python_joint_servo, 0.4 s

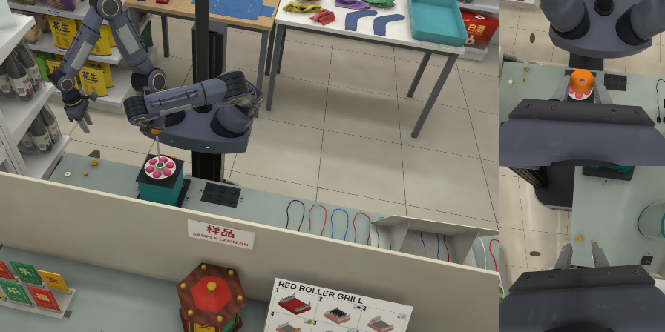R joints 21 3 -22 119 -8 55 -139, 260 -400 253, -3 20 -98, 99 17 0, 37. L joints -21 52 36 69 -10 103 -118, 340 -87 392, -57 1 -82, 1 100 0, 44. Torso joints 581. Base. Camera 1426 352 1457, -68 -5 -74, -16 98 8
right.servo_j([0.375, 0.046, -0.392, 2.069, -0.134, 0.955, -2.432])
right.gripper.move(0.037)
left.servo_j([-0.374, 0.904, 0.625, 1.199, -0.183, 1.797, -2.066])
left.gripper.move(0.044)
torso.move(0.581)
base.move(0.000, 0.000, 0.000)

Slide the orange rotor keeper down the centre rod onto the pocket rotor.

right.servo_j([0.376, 0.047, -0.392, 2.068, -0.133, 0.956, -2.433])
left.servo_j([-0.360, 0.926, 0.618, 1.236, -0.202, 1.750, -2.088])
left.gripper.move(0.034)
